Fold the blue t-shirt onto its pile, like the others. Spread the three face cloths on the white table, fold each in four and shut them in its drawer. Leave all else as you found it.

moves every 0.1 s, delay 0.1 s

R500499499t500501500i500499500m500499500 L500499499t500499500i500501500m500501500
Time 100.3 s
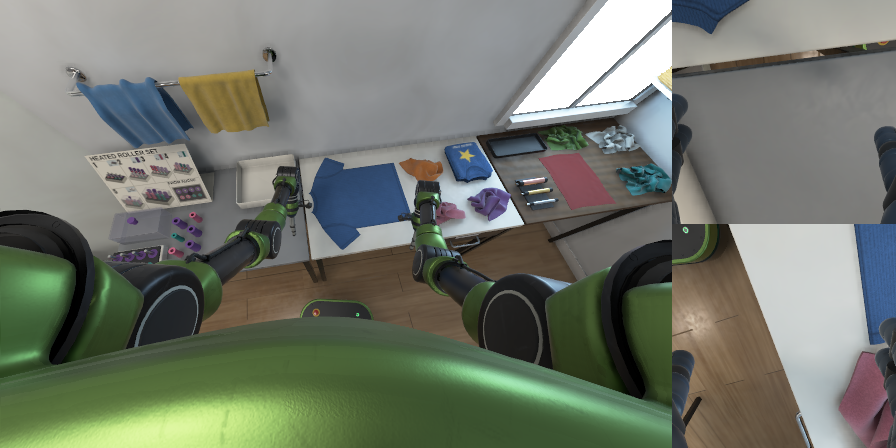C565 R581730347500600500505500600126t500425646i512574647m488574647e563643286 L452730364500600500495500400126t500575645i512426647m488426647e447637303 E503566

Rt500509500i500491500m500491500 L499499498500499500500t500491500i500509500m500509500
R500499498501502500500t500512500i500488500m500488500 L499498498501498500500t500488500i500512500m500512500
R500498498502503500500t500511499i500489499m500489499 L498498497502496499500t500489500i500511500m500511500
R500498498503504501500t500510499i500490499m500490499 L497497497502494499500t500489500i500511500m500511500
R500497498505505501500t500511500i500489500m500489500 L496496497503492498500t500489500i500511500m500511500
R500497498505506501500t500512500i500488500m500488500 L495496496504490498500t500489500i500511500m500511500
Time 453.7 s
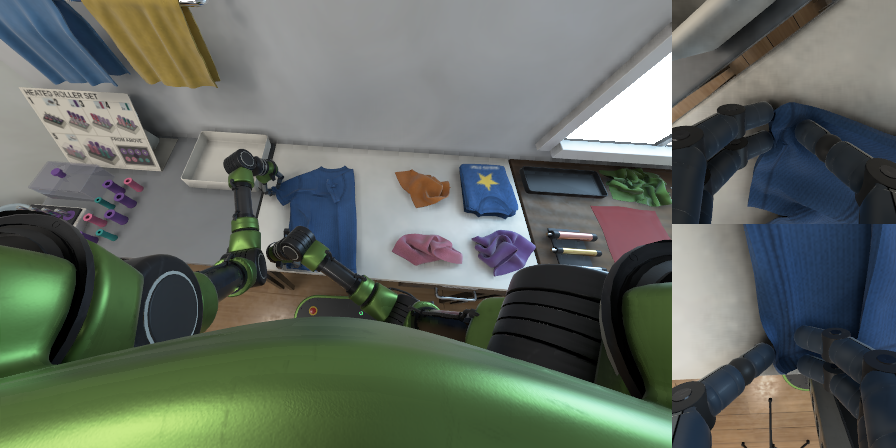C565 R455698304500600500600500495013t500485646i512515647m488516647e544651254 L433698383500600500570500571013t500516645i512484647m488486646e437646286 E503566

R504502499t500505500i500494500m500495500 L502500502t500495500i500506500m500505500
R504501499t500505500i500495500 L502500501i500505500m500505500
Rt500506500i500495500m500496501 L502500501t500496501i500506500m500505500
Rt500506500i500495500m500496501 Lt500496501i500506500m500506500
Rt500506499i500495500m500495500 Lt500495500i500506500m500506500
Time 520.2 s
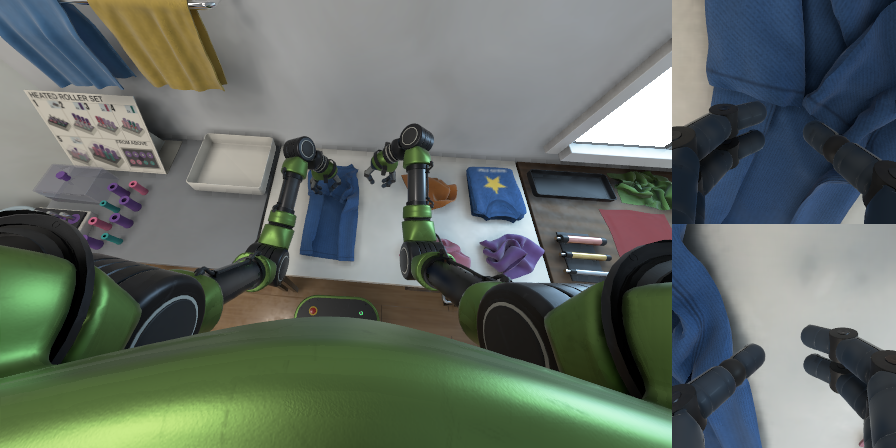C565 R539677376500600500599500486026t500478646i512520647m488521646e554641290 L488685373499600500599501513026t500522645i512479646m488479647e452644288 E503566

L499502505
L499504509
L499506511
L499509511
L499510510
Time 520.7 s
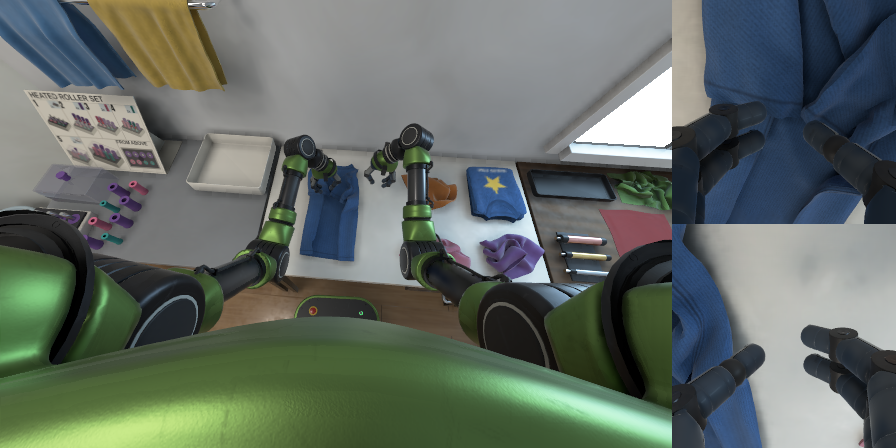C565 R539677376500600500599500486026t500478646i512520647m488521646e554641290 L488686376499600499599501513026t500522645i512479646m488479647e452643291 E503566

L499510507
L499511504
L499512502
L499513501
L500511500
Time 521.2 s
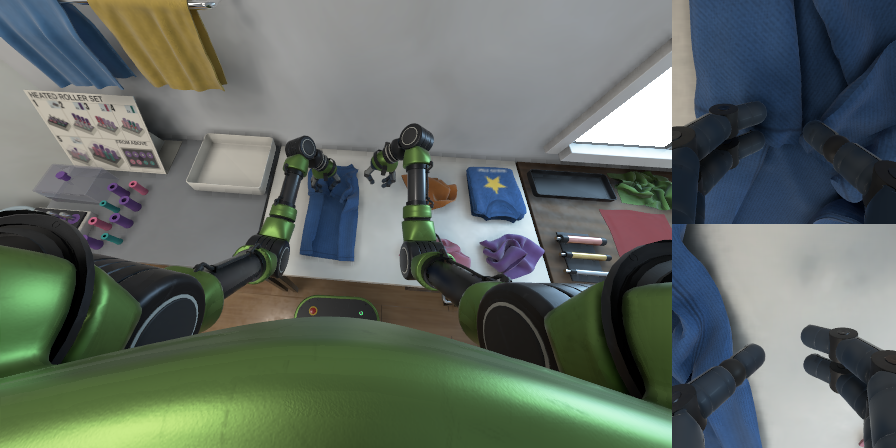C565 R539677376500600500599500486026t500478646i512520647m488521646e554641290 L487692380499600499599501513026t500522645i512479646m488479647e452642293 E503566

L500508500
L500505499
hold
hold
hold
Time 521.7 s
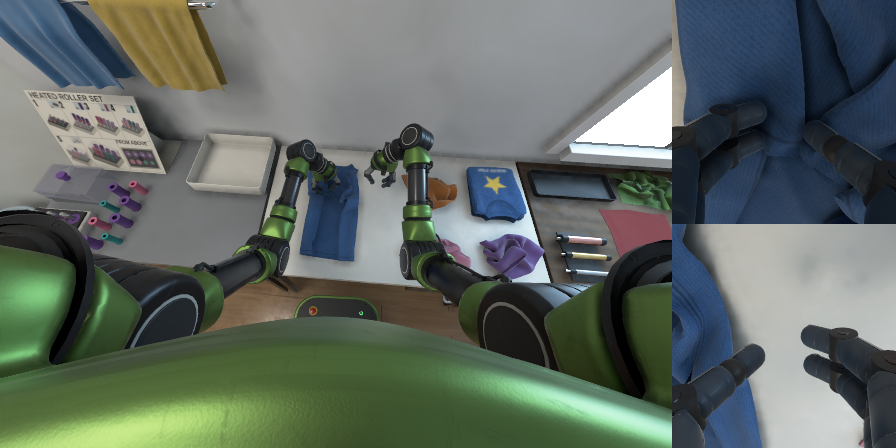C565 R539677376500600500599500486026t500478646i512520647m488521646e554641290 L487695380499600499599501513026t500522645i512479646m488479647e452642293 E503566

hold
Lt500496500i500504500m500505500
hold
Lt500496500i500504500m500505500
Lt500496500i500504500m500505500
Lt500496500i500504500m500505500
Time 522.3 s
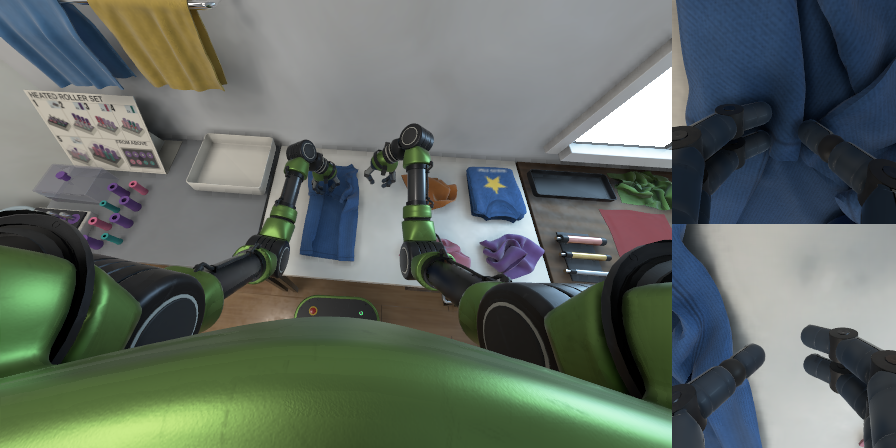C565 R539677376500600500599500486026t500478646i512520647m488521646e554641290 L487695380499600500599501513017t500518645i512483646m488484647e452642293 E503566

Lt500496500i500504500m500505500
Lt500496500i500504500m500505500
Lt500496500i500504500m500505500
Lt500496500i500504500m500505500
Lt500495500i500505500m500506500
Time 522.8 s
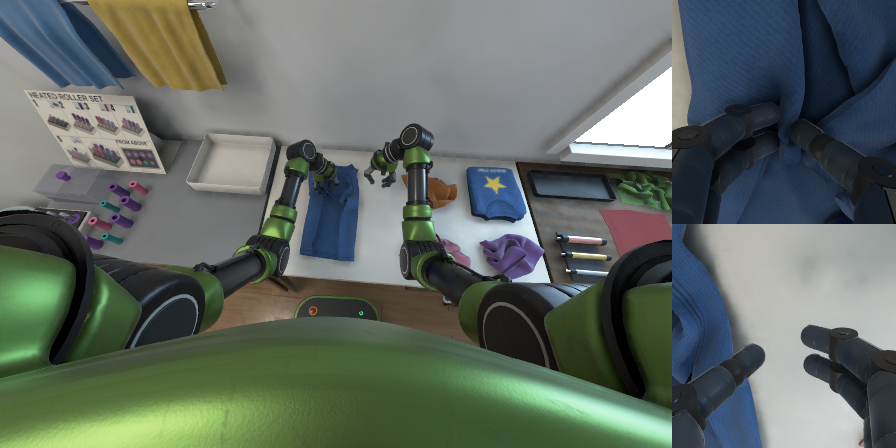C565 R539677376500600500599500486026t500478646i512520647m488521646e554641290 L487695380499600500599501513005t500512645i512489646m488491647e452642293 E503566

Lt500495500i500505500m500506500
Lt500495500i500505500m500506499
Lt500495500i500505500m500505499
Lt500494500i500505500m500505499
Lt500498499i500506500
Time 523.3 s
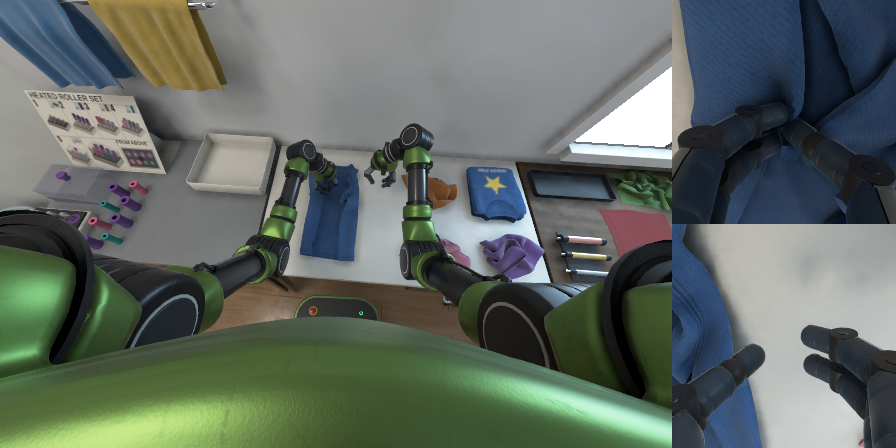C565 R539677376500600500599500486026t500478646i512520647m488521646e554641290 L487695380499600500599501513000t500508647i512494647m488495648e452642293 E503566

Lt500489495i500508497m500510496
Lt500479489i500516492m500518491
Lt500471483i500521488m500524487
Li500521488
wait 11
L499494500
L498488500
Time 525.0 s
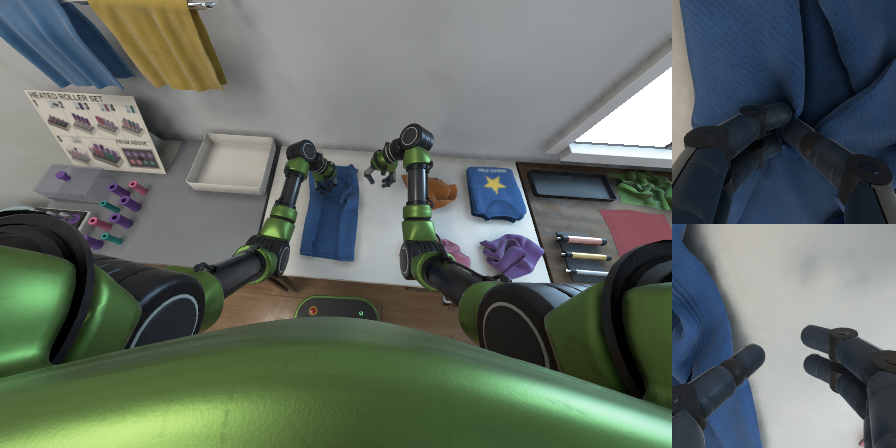C565 R539677376500600500599500486026t500478646i512520647m488521646e554641290 L487695380499600500599501513000t500507646i512496647m488496648e452642293 E503566

L496481502
L493478503
L490477504500501500500
L487479504500502501500
L484481505500502503500
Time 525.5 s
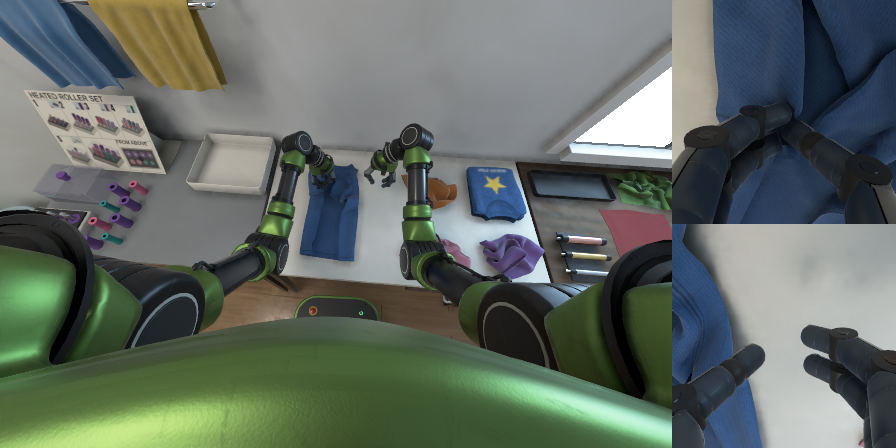C565 R539677376500600500599500486026t500478646i512520647m488521646e554641290 L485687381500600500599501513000t500507646i512496647m488496648e452641294 E503566

L481483506500502504500
L478485507500502504500
L476487507500503503500
L478491506500502503500
L482494505500502502500
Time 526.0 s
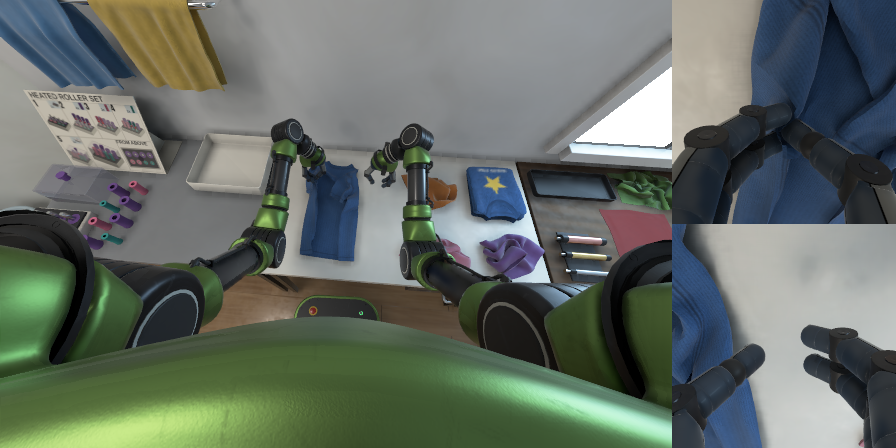C565 R539677376500600500599500486026t500478646i512520647m488521646e554641290 L475680385494600500599505509000t500507646i512496647m488496648e450640298 E503566

L489496502
hold
L499499499
hold
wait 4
R495499499500499500500 L498499500
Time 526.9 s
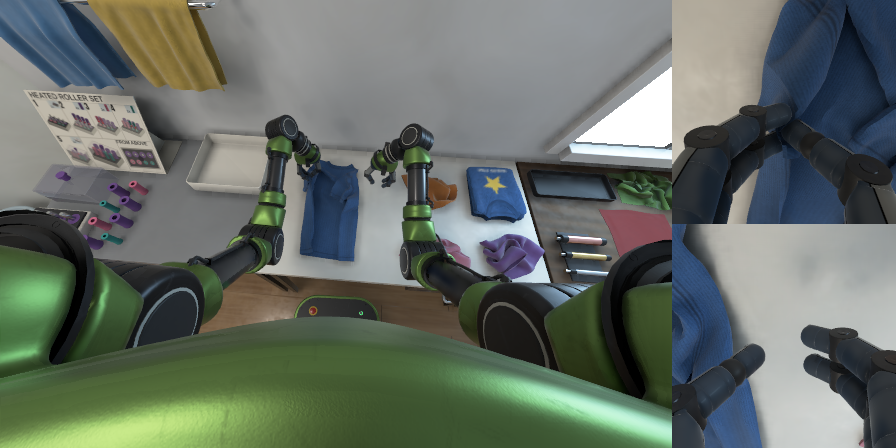C565 R539677376500600500599500486026t500478646i512520647m488521646e554641290 L471679386493600500599507508000t500507646i512496647m488496648e449639300 E503566

R490499499 L496500500500500501500
R482500500500499500500 L492500501500501502500
R476501500500498500500 L489501502
R470501500 L486501503500502502500
R467502500500498500500 L485501503500502503500
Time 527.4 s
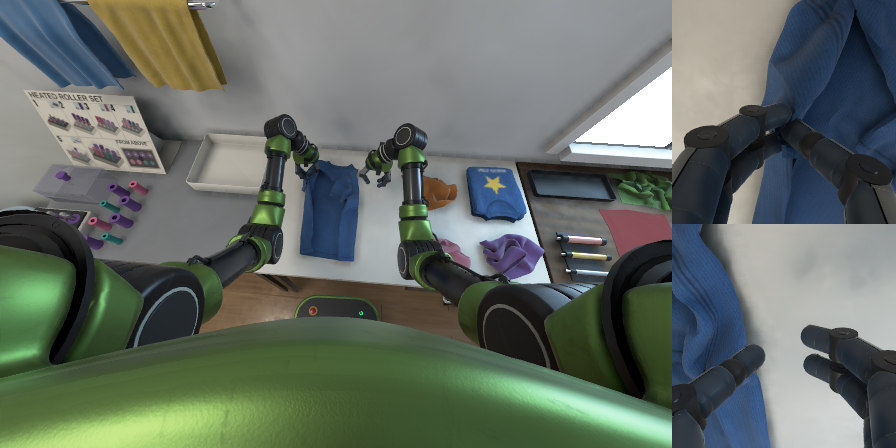C565 R533677377500600500599500488026t500478646i512520647m488521646e553641290 L469679387491600500599509507000t500507646i512496647m488496648e448638300 E503566

R465502501500498500500 L484501504500502503500
R466503501500497500500 L484501504500502503500
R467503501501497500500 L484501504500502503500
R467505500 L484501503500502504500
R468506500500497501500 L484500503
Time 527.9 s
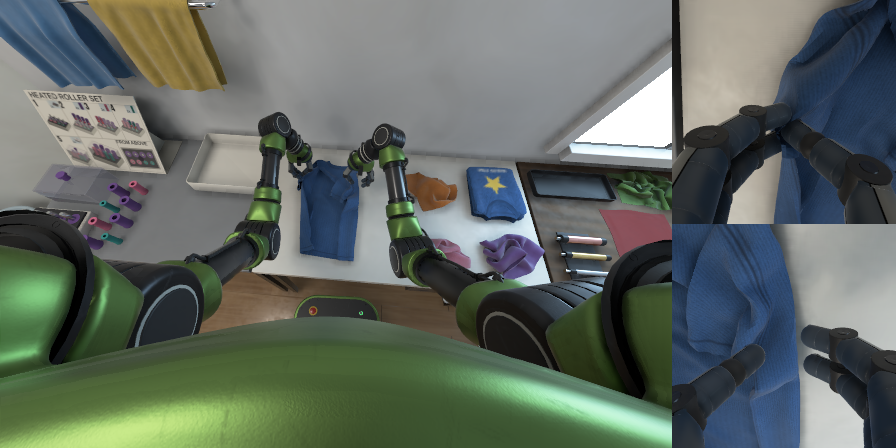C565 R518679377500600500600500492026t500478646i512520647m488521646e547640292 L462680389487599500599513504000t500507646i512496647m488496648e447637302 E503566

R469508500500497501500 L484501503500501503500
R471510500500497501500 L484501503500502503500
R471512499500497500500 L485501503500502504500
R474513499 L486500503500502503500
R477513499501498500500 L487500503500502503500
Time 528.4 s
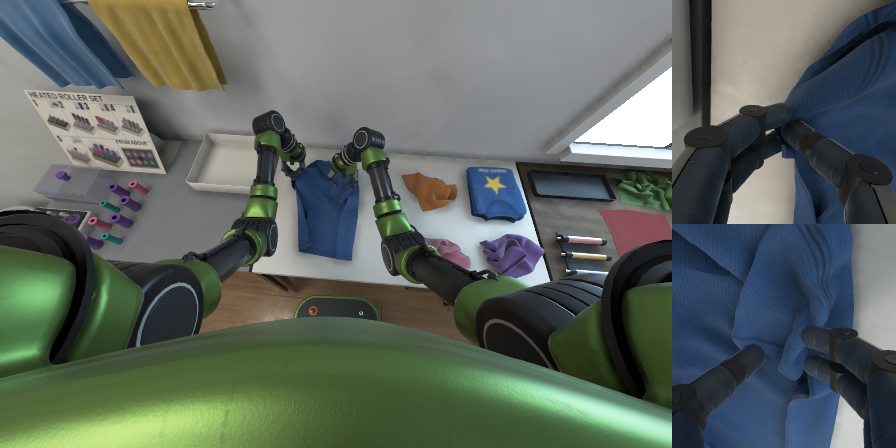C565 R504683378500600499600500496026t500478646i512520647m488521646e542638294 L454681390482598500598518501000t500507646i512496647m488496648e445636304 E503566

R483511500 L490500502
R488508500501498501500 L493500501
R494504499 L497500500501500501500
hold
R500499498500500500500
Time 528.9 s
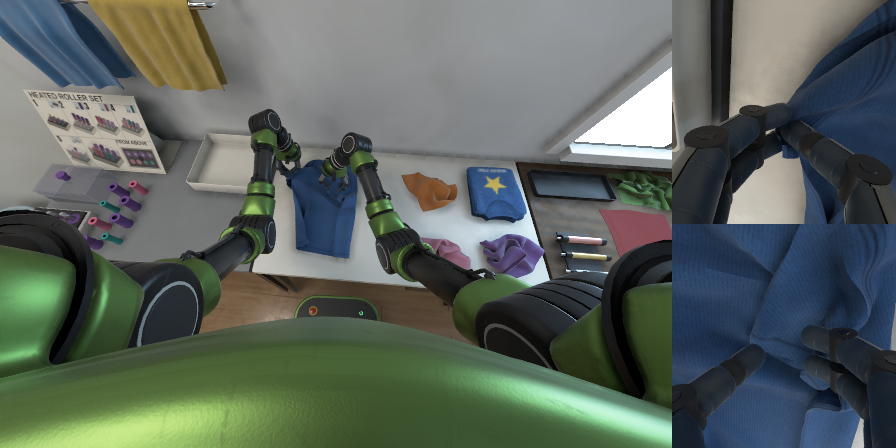C565 R496688378500600500600500499026t500478646i512520647m488521646e539637295 L450682392480598501598520499000t500507646i512496647m488496648e444635305 E503566

hold
R500499499
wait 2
R498501500
R495503500
R492506500
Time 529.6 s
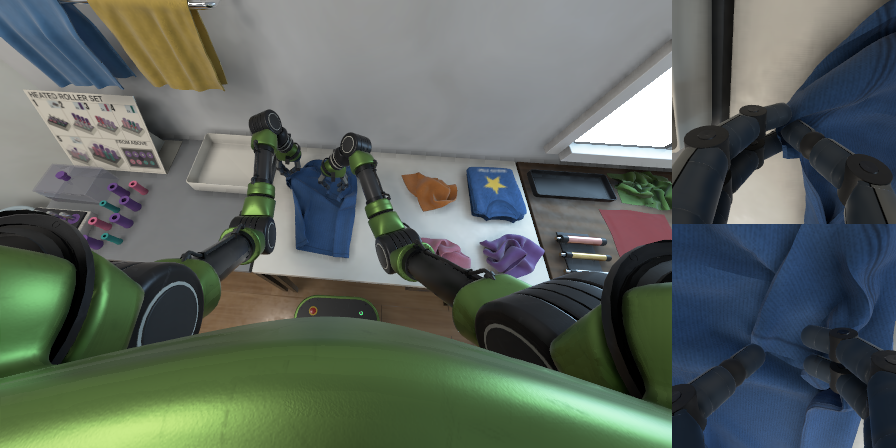C565 R496688378500600500600500499026t500478646i512520647m488521646e539637295 L450682392479598501598521499000t500507646i512496647m488496648e444635305 E503566

R492508500
R494510500
R496511500
R498510500
R499509500
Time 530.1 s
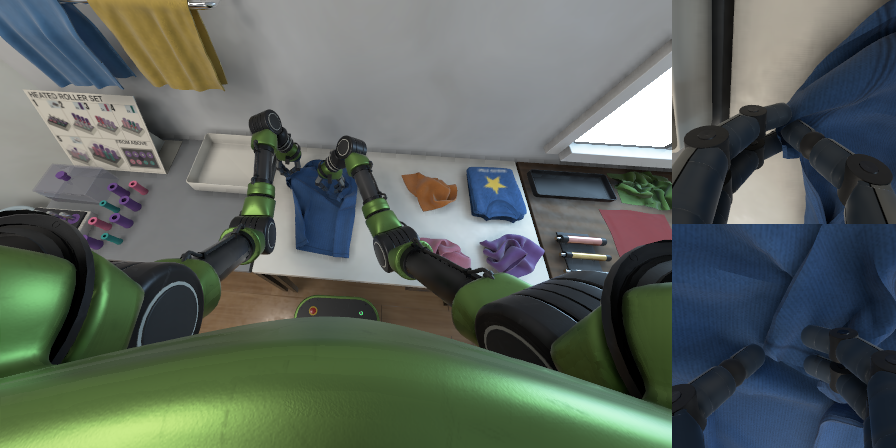C565 R493692378500600500600500499026t500478646i512520647m488521646e537636296 L450682392479598501598521499000t500507646i512496647m488496648e444635305 E503566

R500505499
hold
hold
hold
R501499499t500506500i500495500m500495500
R502499499
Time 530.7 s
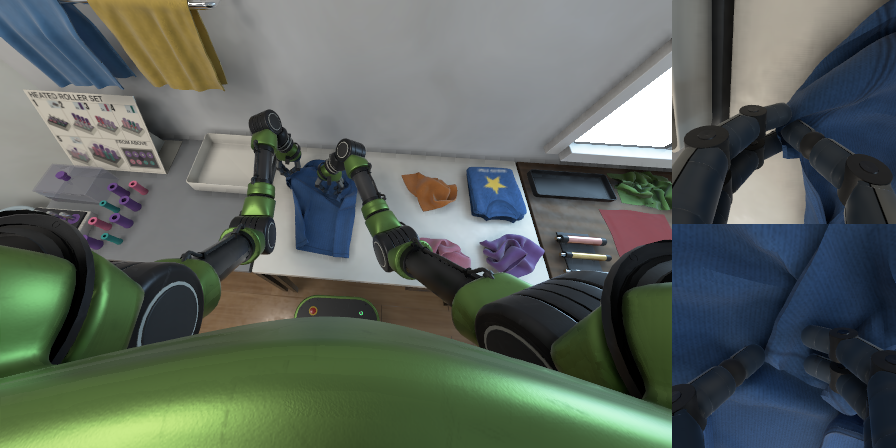C565 R492695379500600500600500499026t500478646i512520647m488521646e537636296 L450682392479598501598521499000t500507646i512496647m488496648e444635305 E503566

R503499499t500506500i500495500m500495500
Rt500506500i500495500m500495500
R503499499t500506500i500495500m500495500
Rt500506500i500495500m500495500
R503500499t500506500i500495500m500495500
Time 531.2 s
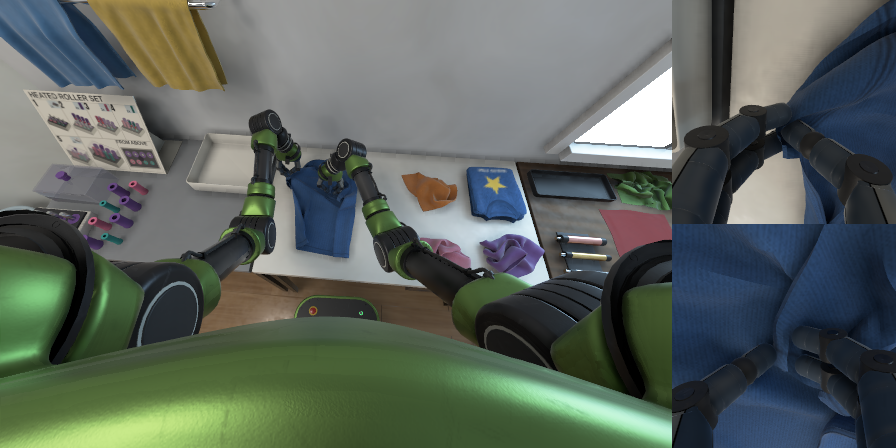C565 R493695379500600500600500499010t500487646i512513647m488514647e538636296 L450682392479598501598521499000t500507646i512496647m488496648e444635305 E503566

Rt500506500i500494500m500495500
Rt500506500i500494500m500495500
R501499499t500506500i500494500m500495500
Rt500506499i500494499m500494499
Rt500503499i500493499m500493499
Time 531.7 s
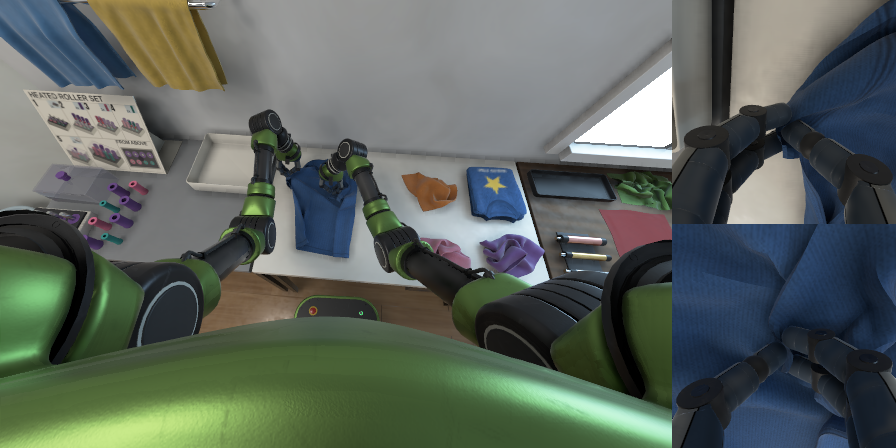C565 R494695379500600500600500499000t500494647i512507648m488509647e538636296 L450682392479598501598521499000t500507646i512496647m488496648e444635305 E503566

Rm500492499
Rt500505498i500496498m500497499
Rt500516493i500489495m500490495
Rt500525487i500482491m500483491
Rt500530481i500476487m500478488
hold
Rt500529482
R501496499
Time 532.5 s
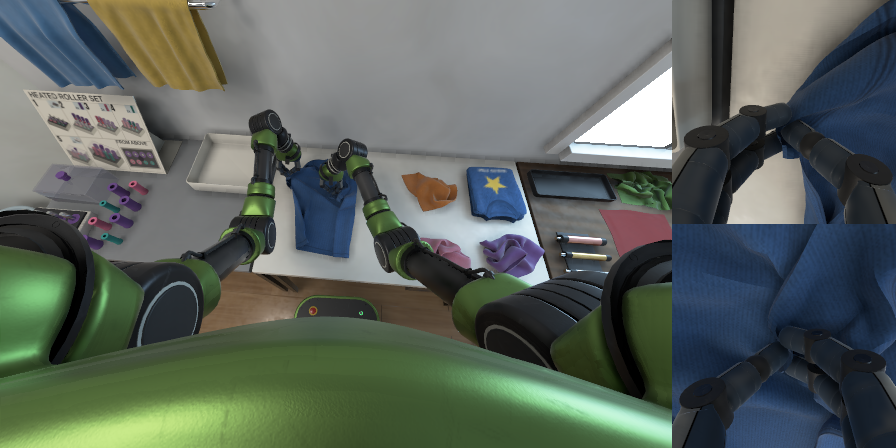C565 R494695379500600500600500499000t500495647i512505648m488506648e538636296 L450682392479598501598521499000t500507646i512496647m488496648e444635305 E503566

R502491499
R504485500
R507479501
R510476502
R513477502
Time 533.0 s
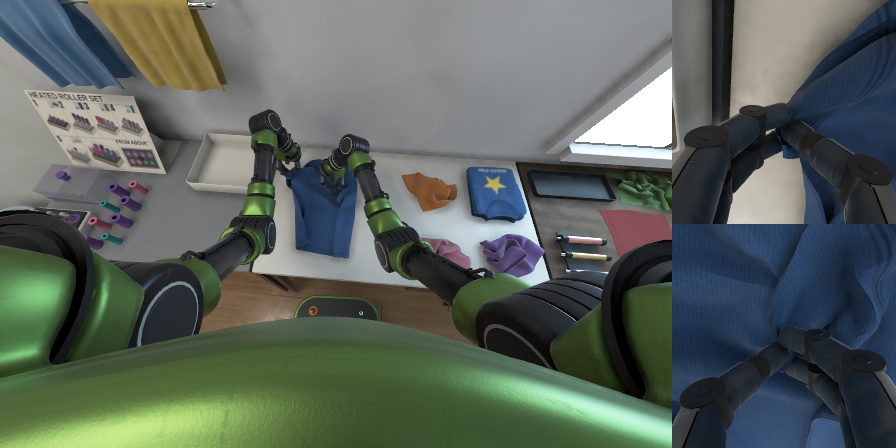C565 R495689379500600500600500499000t500495647i512505648m488506648e538636296 L450682392479598501598521499000t500507646i512496647m488496648e444635305 E503566

R516479503
R520481504
R524483504
R527486504
R527489504
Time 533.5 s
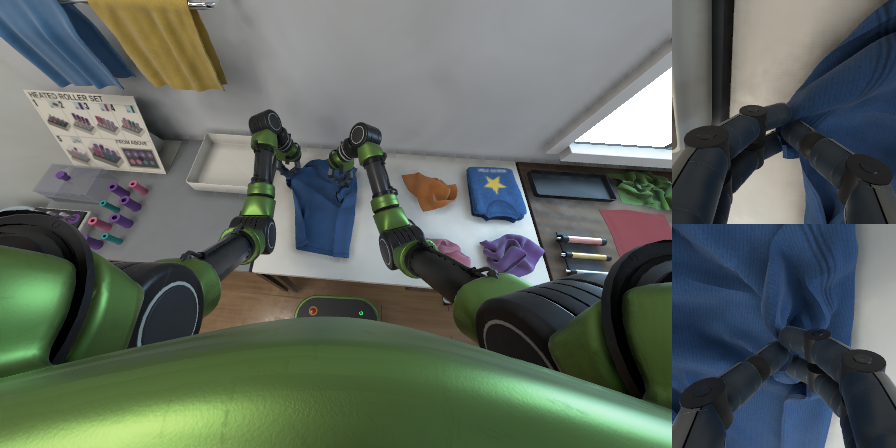C565 R504681381500600500600500499000t500495647i512505648m488506648e541636297 L450682392479598501598521499000t500507646i512496647m488496648e444635305 E503566

R523493503
R516496502
hold
hold
R501499499
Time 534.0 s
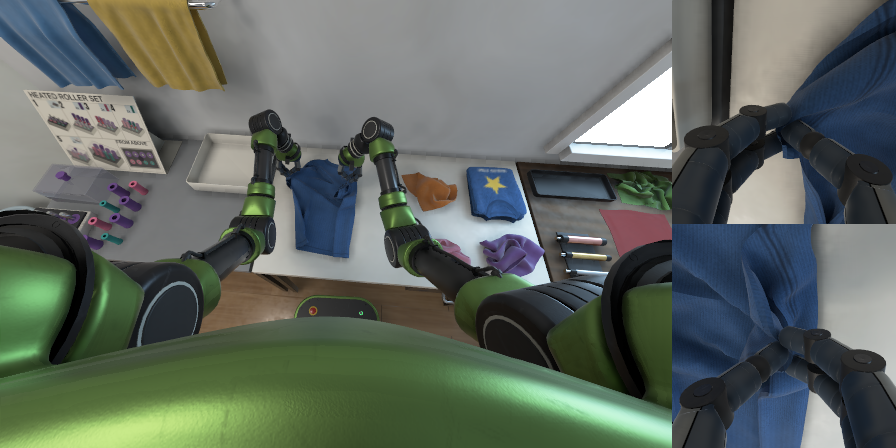C565 R511678382500600500600500499000t500495647i512505648m488506648e544636298 L450682392479598501598521499000t500507646i512496647m488496648e444635305 E503566

hold
hold
hold
R500499499
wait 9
R504499499 L499499500
R509499500 L498500500500500501500
R515499500 L497501500500501502500
R521500500 L496502500500501503500
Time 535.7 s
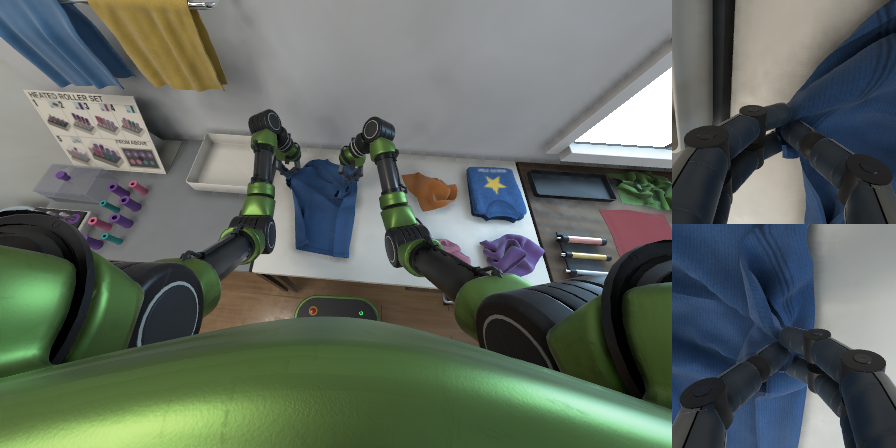C565 R513678383500600500600500499000t500495647i512505648m488506647e545636298 L450682392479598501598521499000t500507646i512496647m488496648e444635305 E503566

R527500501 L494503501500501504500
R531500501 L493504501500501504500
R533501501 L493505501499502505500
R534501501 L493506501500502505500
R535502501500500499500 L493507501500502505500
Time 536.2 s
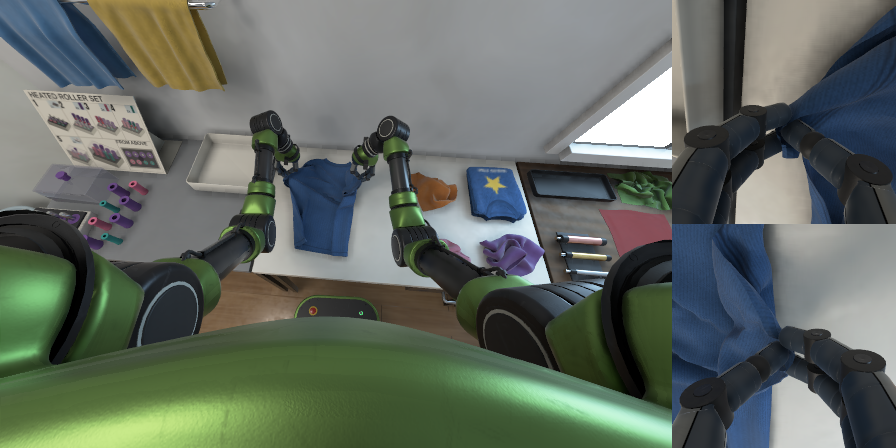C565 R524678383500600500600500499000t500495647i512505648m488506647e549637298 L447684393473596501596527497000t500507646i512497647m488496648e444635306 E503566

R534502501500500498500 L493508501500501504500
R534505501500500497500 L493509501500501504500
R534509501500500495500 L492511501500502504500
R533513501499500495500 L492512501500502503500
R532515501499500495500 L493512500500502503500
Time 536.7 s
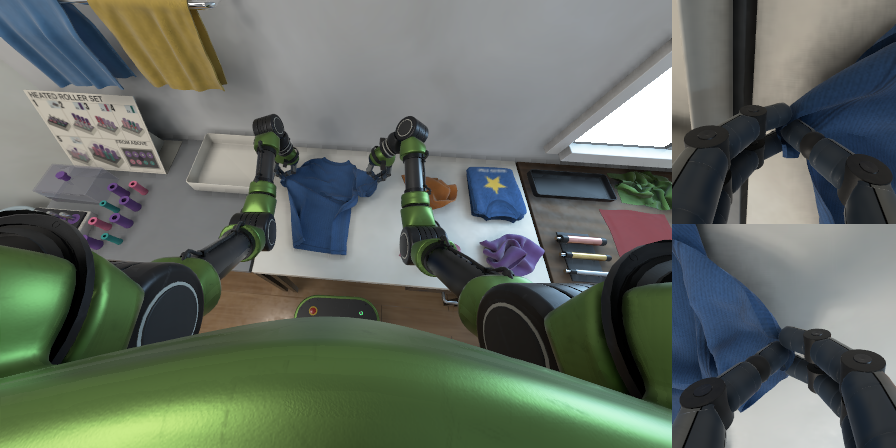C565 R540681384503600500600497499000t500495647i512505648m488506647e555636298 L443688394467594502594533495000t500507646i512497647m488496648e444634307 E503566

R531517500500500495500 L494511500500501503500
R530517499500500495500 L494511500500501503500
R528518498500500494500 L495509500500501503500
R526517499500500494500 L495507499500501503500
R521516499500500495500 L496505499500500503500
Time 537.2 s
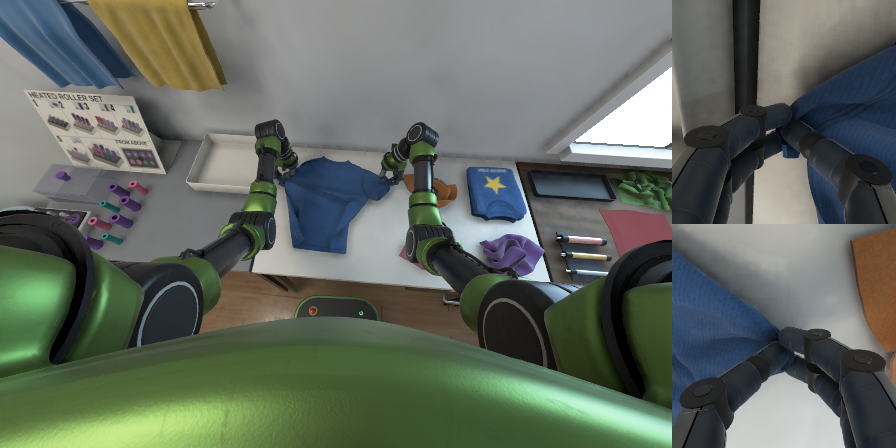C565 R554689385511599499599489499000t500495647i512505648m488506647e558636299 L440694394463593502592537493000t500507646i512497647m488496648e444634308 E503566

R518514498500500496500 L497504499
R513511498500500497500 L498503499500500502500
R509508498501500497500
R505504499 L499500499
hold
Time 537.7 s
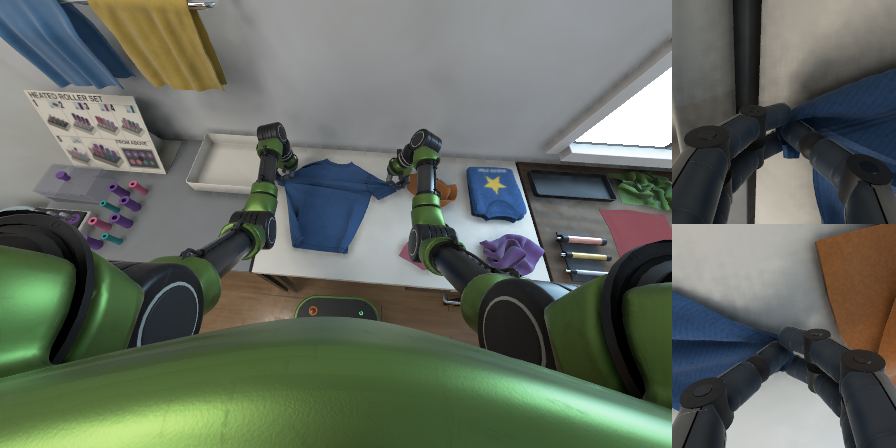C565 R562695384516599499599484499000t500495647i512505648m488506647e560636299 L439696394459591502591541492000t500507646i512497647m488496648e444633308 E503566

hold
hold
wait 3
R499500498 L500500497
R497502497 L501501495
R496503496 L501502493
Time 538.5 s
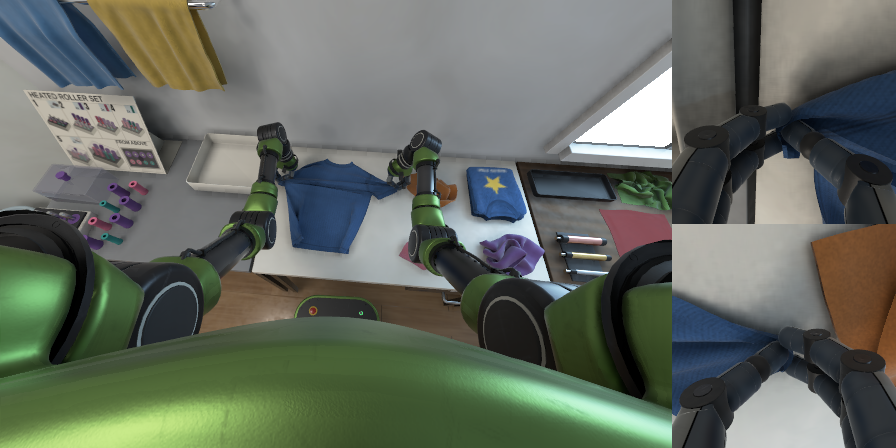C565 R563696384517599500599483499000t500495647i512505648m488506647e560636298 L439696394459591502591541492000t500507646i512497647m488496648e444634308 E503566

R497503496 L501502494
L501501495
hold
R499500499
hold
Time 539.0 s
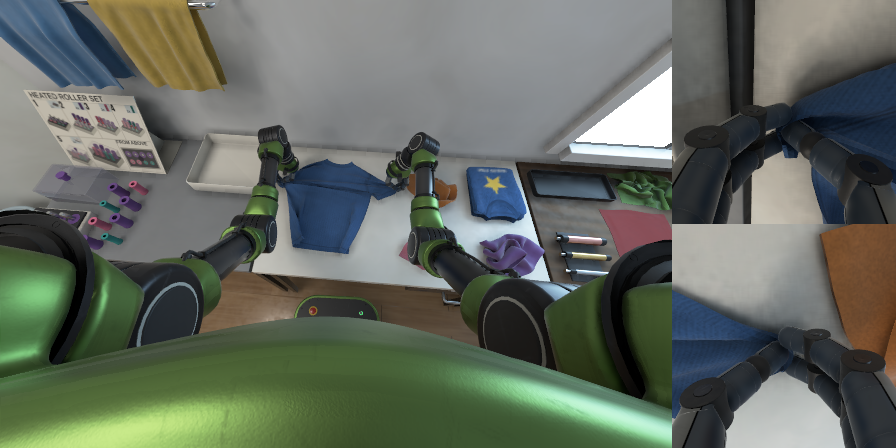C565 R562697384517598500598483499000t500495647i512505648m488506647e559637297 L440696392459591502591541492000t500507646i512497647m488496648e444635306 E503566

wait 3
Rt500526483i500479488m500480489 Lt500475485i500518489m500522488
Rt500513491i500491494m500491494 Lt500488492i500507495m500509494
Rt500493497i500508498m500507498 Lt500506498i500490499m500492498
Rt500485499i500512499m500514500 Lt500515500i500484500m500488499
Rt500482500i500517500m500516500 Lt500517501i500482501m500482500
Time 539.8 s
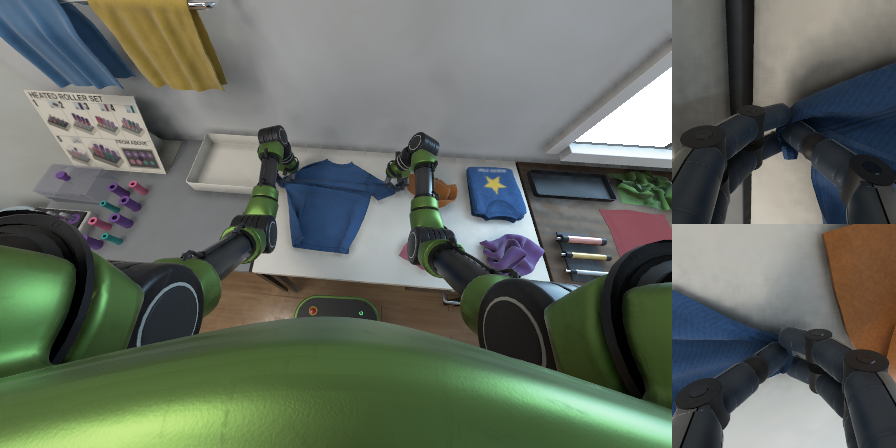C565 R561697383517599500599483499000t500493645i512506646m488507646e559637297 L439696392459591502591541492000t500507645i512495646m488495647e444635306 E503566

Rt500487501i500512501m500511501 Lt500515501i500488501m500487501
Rt500495500i500506500m500504500 Lt500512501i500495500m500493500
Rt500500501 Lt500510501i500499500m500498500
hold
Rt500501500
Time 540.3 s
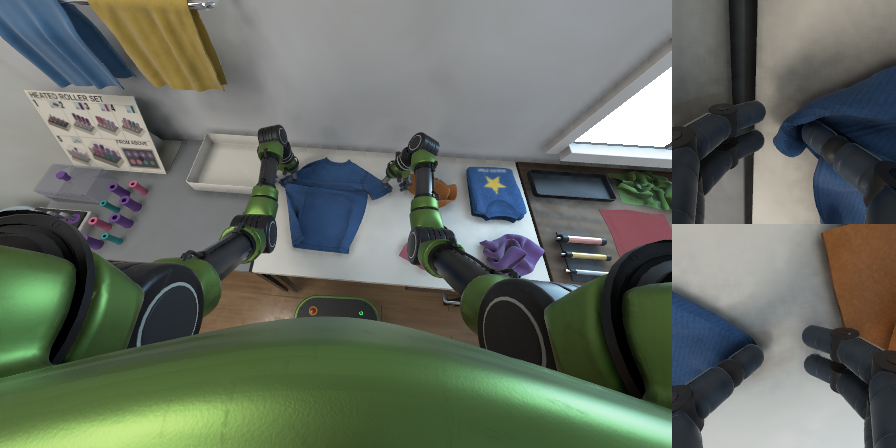C565 R561697384517598500598483499027t500477645i512521646m488521646e559637298 L439696393459591502591541492026t500522644i512479647m488479647e444635306 E503566

Lt500507502
hold
hold
Lt500506503
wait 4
R500497499 L500501499
R500494499 L500498499500499499500t500506502
R500491499 L500493499
R500488499500500501500 L500489498500499498500
